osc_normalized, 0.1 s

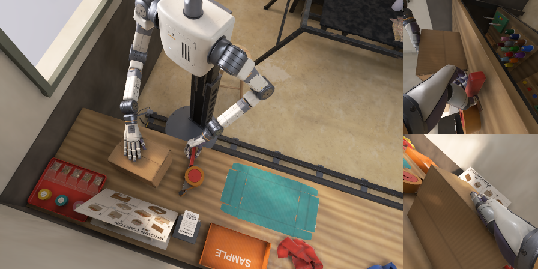R 512 20 937, 31 33 -89, 62 64 46, 29, tips 55 104 74, 27 143 97, 4 153 102, -18 145 97, -40 123 85. L 333 250 829, 61 36 -71, -52 86 0, 23, tips 15 -26 124, 21 -64 125, 4 -64 125, -13 -64 122, -28 -66 109. Base. Camera 705 499 2241, -33 -19 -92, -62 79 6

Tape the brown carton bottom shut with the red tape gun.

[0.000, 0.000, 0.000, 0.000, 0.000, 0.000, 0.41, -0.006, 0.003, -0.003, 0.000, 0.000, 0.000, 0.000, 0.000, 0.000, 0.000, 0.000, 0.000, 0.000, 0.000, 0.000, 0.000, 0.000, 0.000, 0.000, 0.000, 0.000, 0.68, 0.000, -0.007, 0.000, 0.000, 0.010, 0.000, 0.000, 0.010, 0.000, 0.000, 0.012, 0.000, 0.000, 0.010, 0.000, 0.000, 0.000, 0.000]
